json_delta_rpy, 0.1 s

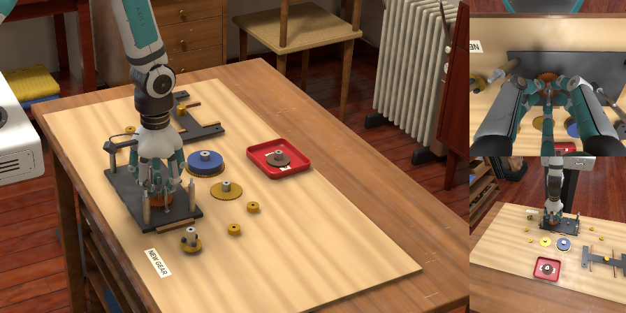R 424 35 825, 0 0 -100, 81 58 0, 29, tips 0 -22 146, 21 -7 147, 13 18 147, -14 19 147, -22 -7 146. Base. Camera -70 -1248 1748, 39 75 -53, 89 -46 1

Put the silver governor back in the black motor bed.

{"arm": {"position": {"x": -0.2, "y": 0.2, "z": 11.8}}}
